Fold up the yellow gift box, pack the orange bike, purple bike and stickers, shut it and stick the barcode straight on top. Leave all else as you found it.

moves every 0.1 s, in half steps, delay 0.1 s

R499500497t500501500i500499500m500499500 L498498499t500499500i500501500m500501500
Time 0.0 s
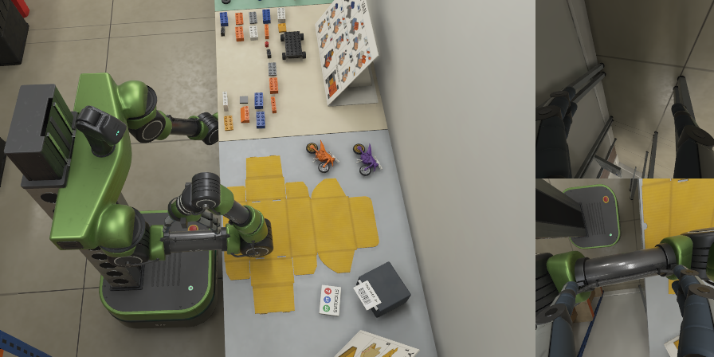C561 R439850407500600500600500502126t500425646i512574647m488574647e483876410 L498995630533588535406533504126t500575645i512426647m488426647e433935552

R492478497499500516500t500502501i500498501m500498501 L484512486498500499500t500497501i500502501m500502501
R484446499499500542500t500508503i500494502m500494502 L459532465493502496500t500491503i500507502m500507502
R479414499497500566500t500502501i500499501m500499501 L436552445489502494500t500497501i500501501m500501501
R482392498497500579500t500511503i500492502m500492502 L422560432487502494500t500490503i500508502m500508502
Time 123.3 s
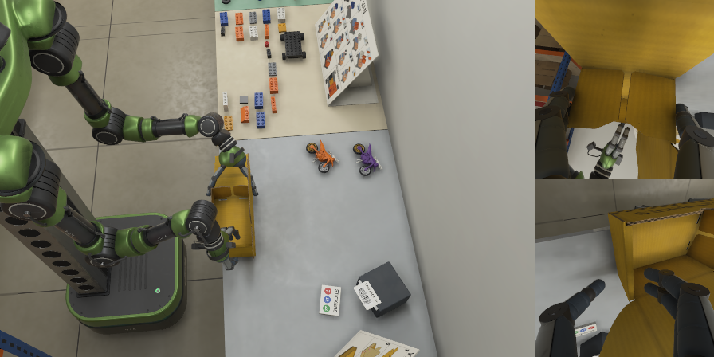C561 R467881402529590532494468595054t500464646i512535647m488535647e372863399 L464893458497559419600505501126t500577645i512425646m488422645e361864508

R502508469
R500510481i500501500
R499516491504500501500
R499522496
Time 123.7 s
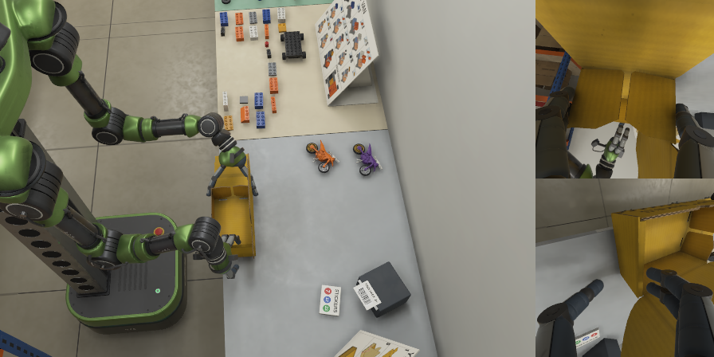C561 R468882398526587542495458591059t500462646i512537647m488538647e375863397 L464893458497559419600505501126t500577645i512425646m488422645e361864508

R499528497
R498528499
R496522499
Ri500496500
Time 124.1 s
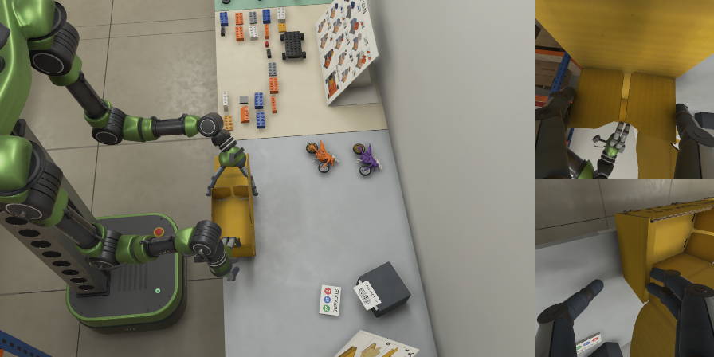C561 R468885398526587542495457590061t500462646i512542646m488538647e374863397 L464893458497559419600505501126t500577645i512425646m488422645e361864508

Ri500494500m500499500
Ri500492500m500498500
Ri500491500
Ri500490500m500497501
Ri500489500 L498500499
Ri500488500 L496500499500498500500
Ri500487500m500496501 L494500498
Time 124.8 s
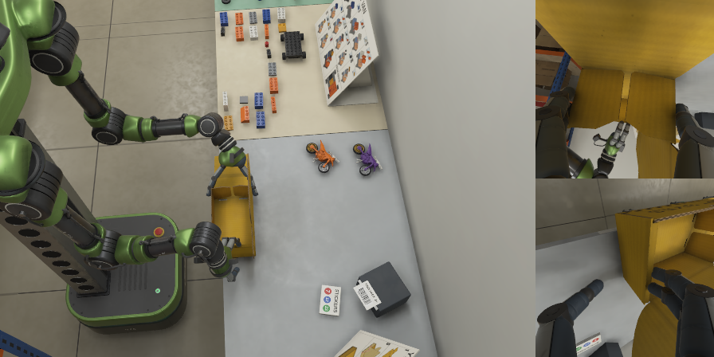C561 R468886397526586543495456590062t500462646i512543647m488539646e373863397 L463893458498559419600505501126t500577645i512425646m488422645e361864508

Ri500486500 L492500499500496500500
R498510499i500486500 L492500499500496500500t500498501m500503501
R498510499i500485499 L492498504t500499500i500501500m500501500
L495498509t500501499i500499499m500499499
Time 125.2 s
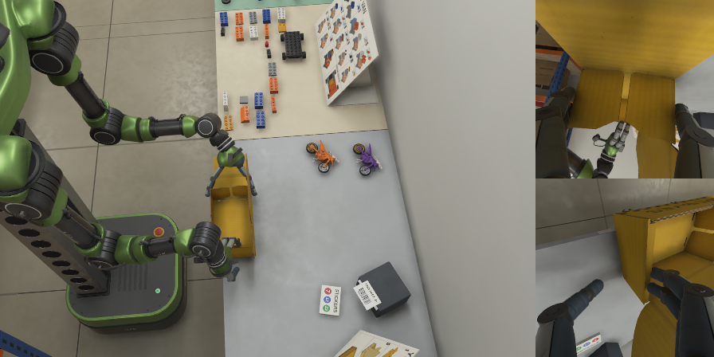C561 R468886398526586543495456590060t500462646i512541647m488538647e373863397 L462893458499559419600505503126t500577645i512426647m488422645e359864508

Ri500485498 L497496516t500503499i500497499m500497499
Ri500485498 L497496520t500502499m500498499
L497494527t500507496i500491495m500493496
Ri500486499 L497494535t500509493i500489492m500492494
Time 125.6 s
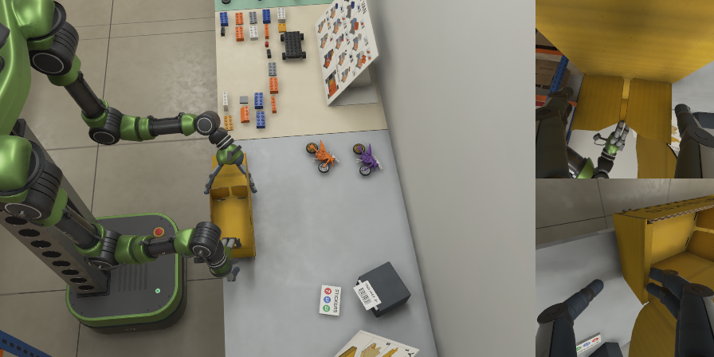C561 R468887397526587543495457590055t500462646i512532646m488537647e373863397 L462892461499559419600505503126t500580643i512422645m488419643e359864508

Ri500499500m500500499 L496492539t500508494i500491493m500493495
Ri500508501m500502499 L493492540t500502499i500497498m500499499
R497492501i500510501m500502500 L496492532t500501500i500498500m500499500
R497486501498498499500i500508501 L497492522t500498502i500501502m500502502
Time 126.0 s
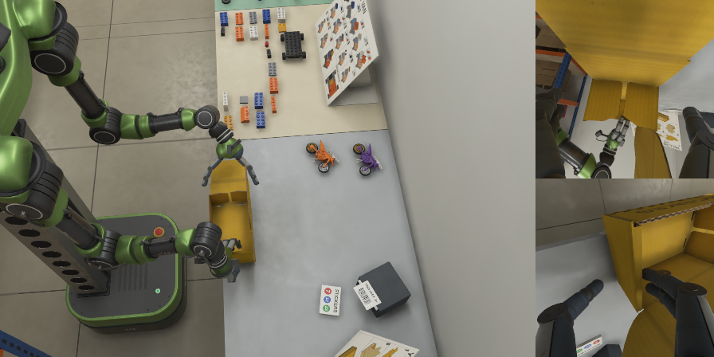C561 R468887397526587542495458590056t500462646i512533646m488537646e373863397 L461891467499559419600505503126t500587638i512414639m488414639e358864508

R499476502498496499500 L499488516t500496502i500503501m500504502
R499470504 L498486512t500498501i500503501m500503501
R499472504500496500500 L497486509
R500476506497496501500t500499500i500501500m500501500 L497488509t500497502i500503502m500503502
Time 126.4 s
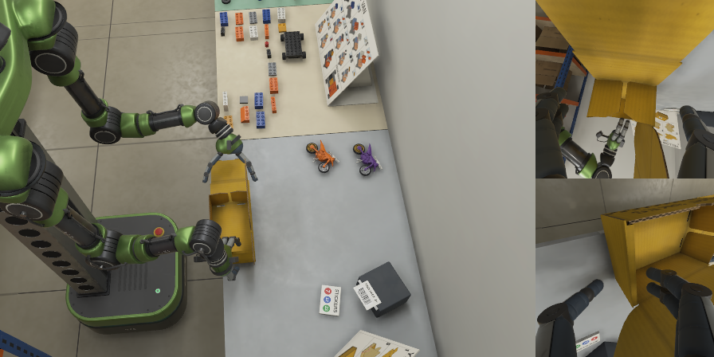C561 R468883398525587542494458591059t500462646i512537647m488538647e375863397 L461890469499559419600505503126t500584640i512417641m488417641e358864509

R499478515489488501500 L497484514t500494503i500504502m500504502
R503478524478480501500t500498500i500502500m500502500 L497480520500498500500t500498501i500502501m500501501
R502486532470474503500 L496476524499496502500t500497502i500503502m500503502
R503494535465472503500 L494476525498494506500i500506504m500507504
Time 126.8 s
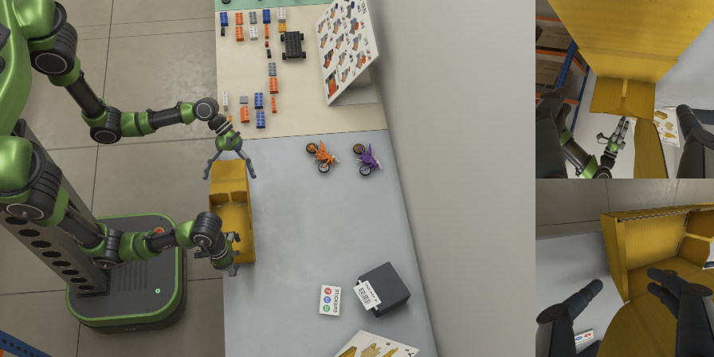C561 R468880401521591536486467593061t500460646i512539647m488539647e377863398 L461887472500559419600505504126t500581642i512420643m488419642e358864509

R504508533463470503500 L491480527497490509500t500497502i500508504m500504502
R506522527461470502500 L490482528497486514500t500493503m500507503
R506536521461470502500 L488488530496480518500t500496502m500503501
R507546517463470503500 L486492529497476522500t500493501i500506500m500506501
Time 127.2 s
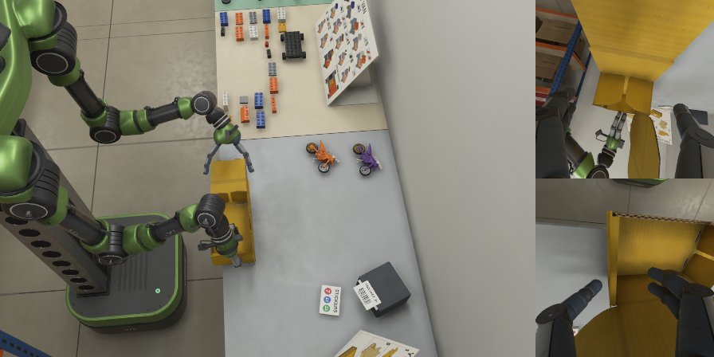C561 R469883405515597519471486595062t500460646i512539647m488539647e378862401 L460884476502557418599512511126t500575645i512427646m488426646e357864509

R506554515466472501500 L484498530496470526500t500494500i500506500m500507500
R506560513468474502500 L481502532496466530500t500491500i500505500m500506500
R504564508477482501500 L479504531496464532500t500495500i500505500m500506500
R501564504 L478504533495462534500t500495500i500505500m500506500
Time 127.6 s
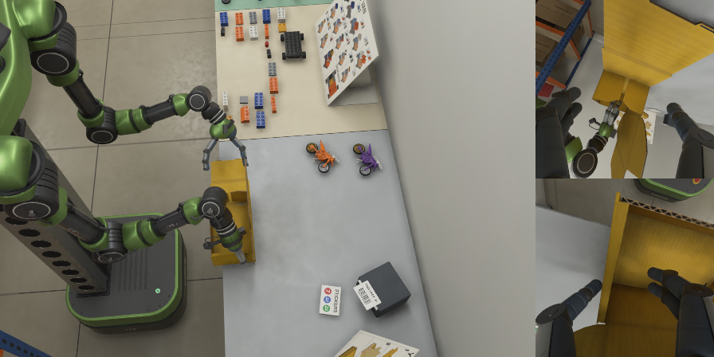C561 R470892407512599503458502591062t500460646i512539647m488539647e376863402 L458884481507556417592528527114t500566645i512434647m488434646e353865509

R499556502 L479506531495462534500t500495500i500505500m500506500
R497544501498498499500 L479506531495462534500t500495500i500505500m500506500
R498526499 L479506531495462534500t500495500i500505500m500506500
R498512499 L481506532493460534500t500495500i500505500m500506500
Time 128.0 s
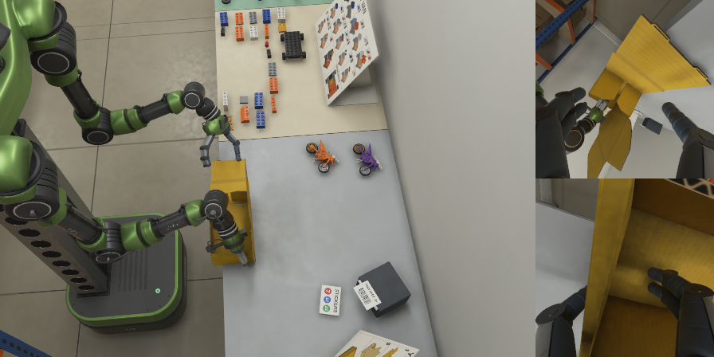C561 R470900407512599501456504590062t500460646i512539647m488539647e374863402 L455885486514555418580543542103t500561646i512440647m488441646e351865508

L481506532492460535500t500495500i500505500m500506500
L481506532494462536500t500492500i500509500m500506500
L481506532494462536500t500495500i500505500m500506500
L479506531495462534500t500492500i500508500m500506500
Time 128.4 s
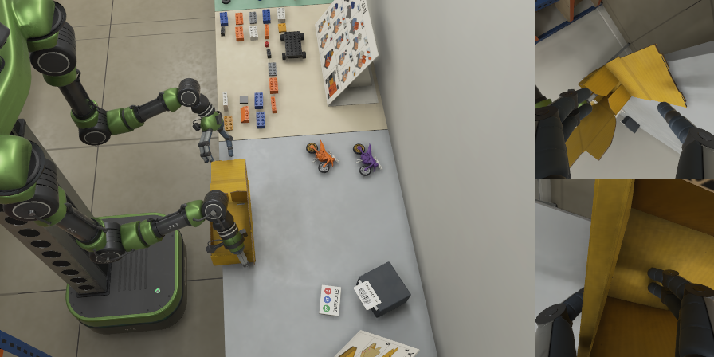C561 R470900407512599502456504590062t500460646i512539646m488539647e374863402 L452886492521555420557560556087t500553645i512449646m488449646e348865508

L479506531495462534500t500495500m500506500
L479506531495462534500t500492500i500509500m500506500
L479504531494462536500t500495500i500505500m500506500
L481506532494462536500t500492500i500505500m500506500
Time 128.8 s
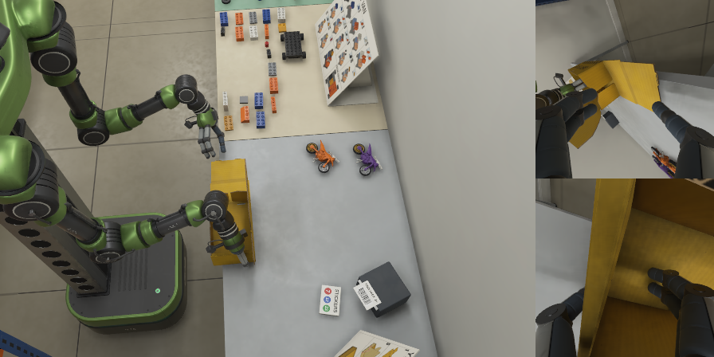C561 R470900407512599502456504590062t500460646i512539646m488539647e374863402 L449887497528557423531571564072t500545645i512457646m488456646e347865508

Ri500501502 L481510532494462536500t500495500i500505500m500505500
L481522532495462534500t500495500i500505500m500505500
L483560532497468528500t500495500i500505500m500505500
L486594529497474522500i500505500m500505500
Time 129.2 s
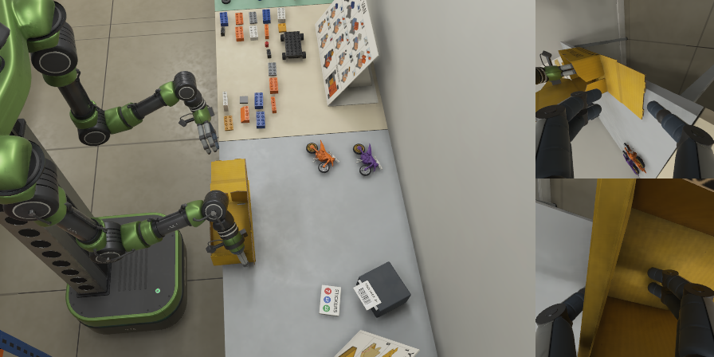C561 R470900407512599502456504590062t500460646i512539647m488539647e374863402 L446891502532560427504576565060t500539646i512462646m488462646e347865507

L493584508t500495499
L497548482t500488498i500509499m500509499
Ri500502501 L503514461t500497500i500502500m500502500
L505498453t500503501m500499501
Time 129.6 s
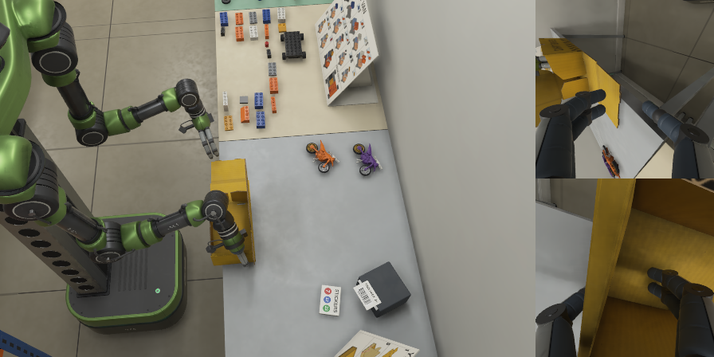C561 R470900407512599502456504590062t500460646i512539647m488539647e374863402 L445901502533561428495577564045t500530644i512468646m488468646e346865507

L505494453i500497501m500497501
L504494457
L503496467499500502500i500499500
L501496477
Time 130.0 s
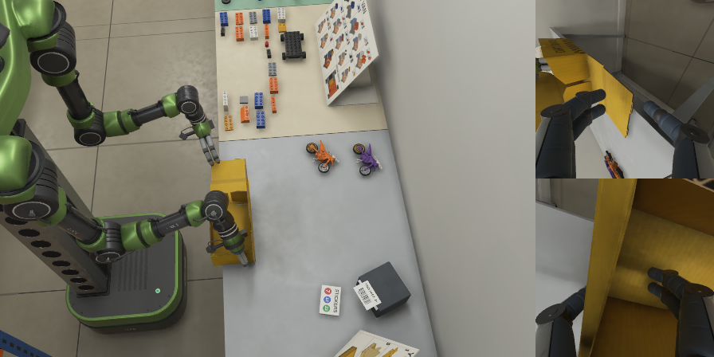C561 R470900407512599502456504590062t500460646i512539647m488539647e374863402 L446901495534562429495577564052t500535646i512466647m488466647e345865507

L500498487
L501498492500500500500
Ri500502501
hold
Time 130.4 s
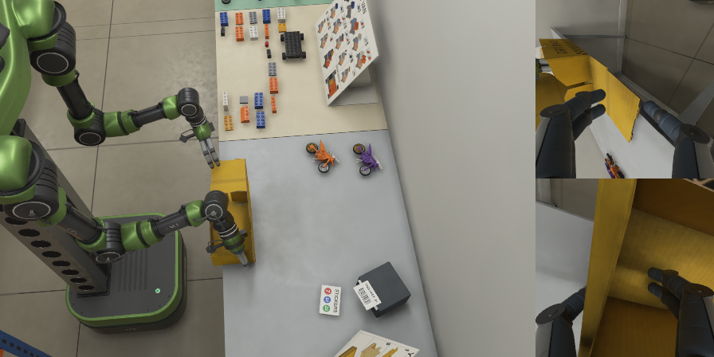C561 R470900407512599502456504590062t500460646i512539647m488539647e374863402 L447900493533562429495577564052t500535646i512466647m488466647e345865507

hold
L499498477500498500500
L501492458498496499500t500502500i500498500m500498500
L506460456492494497500
L512422464487492494500t500504500i500496500m500496500
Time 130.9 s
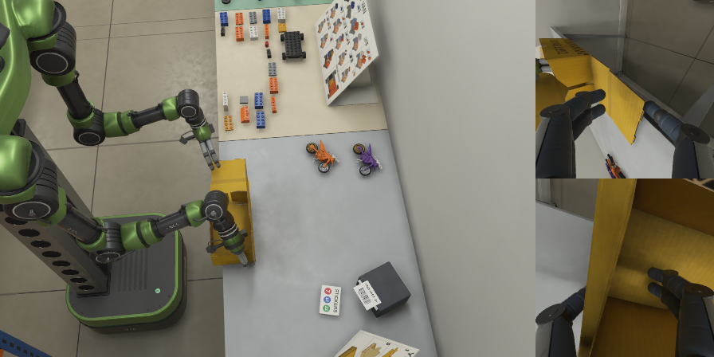C561 R470900407512599502456504589062t500460646i512539647m488539647e374863402 L447900489534561429494577564054t500536646i512465647m488465647e344865508

L525394470479494493500
L534386469472496495500t500504500i500496500m500496500
Ri500503501 L542386461468498496500t500504500i500497500m500496500
L543390453463500496500t500504500i500496500m500496500
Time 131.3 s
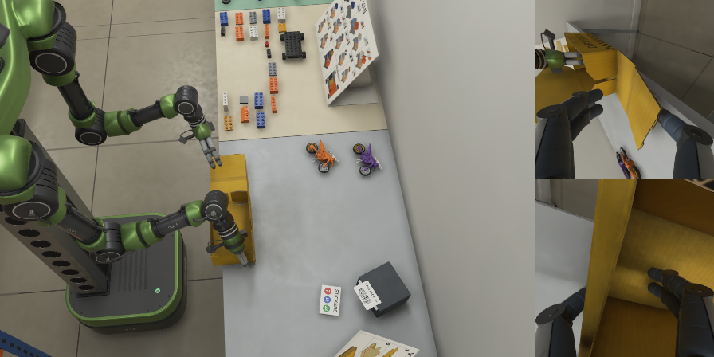C561 R470900407512599502456504590063t500460646i512539647m488539647e374863402 L451884484539552424494584554063t500542646i512461647m488461647e350865508

L541394442461500496500t500503500i500496500m500496500
L534406437461502496500
L522432448470502496500
L513460468
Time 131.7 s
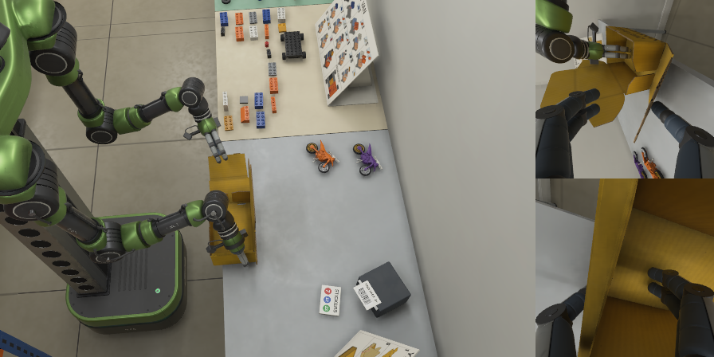C561 R471900407512599502456504590063t500460646i512539647m488539647e374863402 L457869476540537416496592539071t500546646i512458647m488458647e356864509

L505480485490500499500
Lt500498499
L499496496
hold
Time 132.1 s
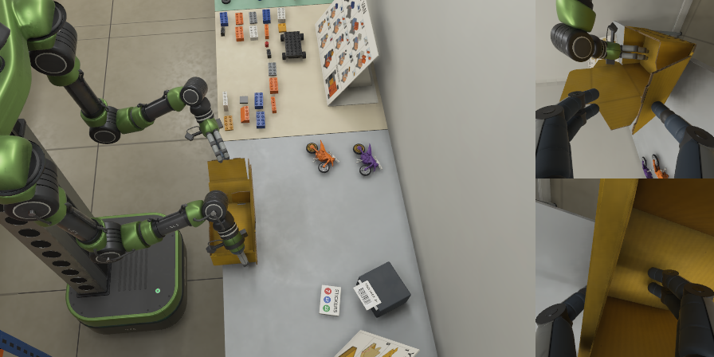C561 R471900407512599502456504590063t500460646i512539647m488539647e374863402 L459864472540529413497595531072t500546645i512457647m488457647e358864509

Lt500498500
L498500499
L499498496498500499500t500500501i500498500m500498500
L505486472487502500500
L512472445477502499500t500501501i500497500m500497500
